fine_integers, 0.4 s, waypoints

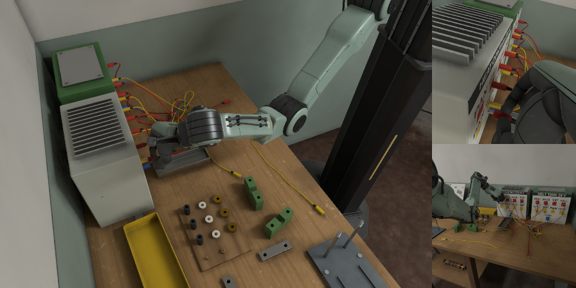R 734 251 163, 40 7 -92, 18 -98 0, 0, tips 23 44 128, 25 69 130, 8 54 75, -14 52 67. Base. Camera 647 813 827, -10 -66 -74, -99 15 -1
73379,25114,16281,-30243,-2691,-6359,0,2302,4370,12812,2458,6859,13047,783,5437,7475,-1368,5233,6654,0,0,0

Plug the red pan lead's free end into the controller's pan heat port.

73297,25082,16382,-30236,-2694,-6362,0,2391,5125,12497,2580,6155,12719,781,5440,7465,-1370,5236,6645,-19,0,-2
